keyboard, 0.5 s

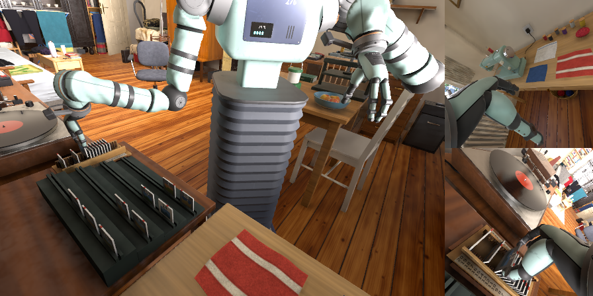R -415 375 593, 12 99 -8, -76 15 64, 31, tips 12 9 104, 13 67 105, 5 38 53. L 312 157 462, 0 100 0, -13 0 99, 81, tips 13 10 103, 18 -89 104, 3 -90 105. Base. Camera 1217, 4 52 85, 100 -7 0

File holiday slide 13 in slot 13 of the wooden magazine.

R> a1 f6 i2 j3 x15
